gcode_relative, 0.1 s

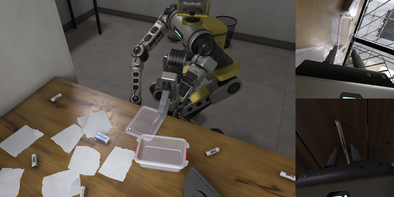R 520 253 96, 65 66 -38, -27 -27 -93, 36. L 383 514 468, 52 74 -42, 24 35 91, 44. Camera 573 1011 1007, -20 -72 -67, -95 30 -3

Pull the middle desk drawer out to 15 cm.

T1 G91 G1 X0.0 Y0.0 Z0.0 A0.0 B0.0 C0.0 S0.0
